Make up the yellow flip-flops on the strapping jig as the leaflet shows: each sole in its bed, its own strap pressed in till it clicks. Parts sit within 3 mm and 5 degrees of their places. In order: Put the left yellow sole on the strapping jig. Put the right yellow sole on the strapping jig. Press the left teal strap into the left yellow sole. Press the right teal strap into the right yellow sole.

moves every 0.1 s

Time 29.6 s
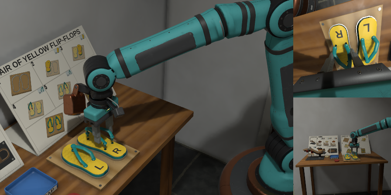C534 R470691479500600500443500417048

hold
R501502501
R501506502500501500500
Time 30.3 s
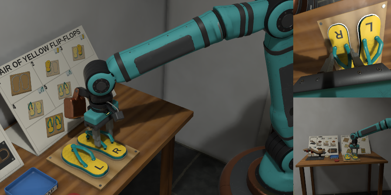C534 R470695480500600500443500418048

R501510500
R501509501
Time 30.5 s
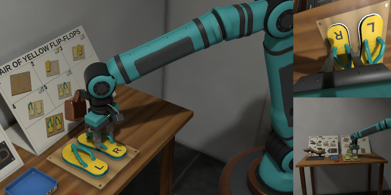C534 R470697480500600500443500418048

R501509501
R500509501
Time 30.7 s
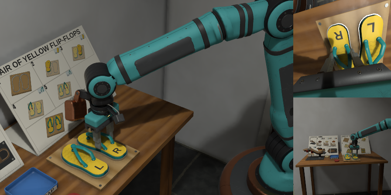C534 R470697480500600500443500418048

hold
hold
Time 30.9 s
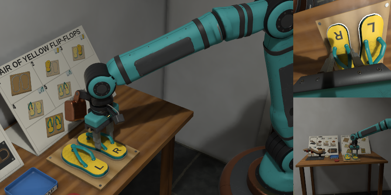C534 R470697480500600500443500418048

hold
R501501501
R501497501
R501496501
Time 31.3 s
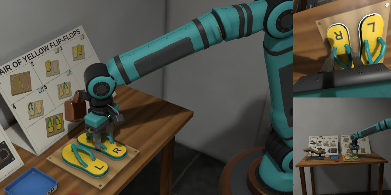C534 R470697480500600500443500418048

hold
R502496500
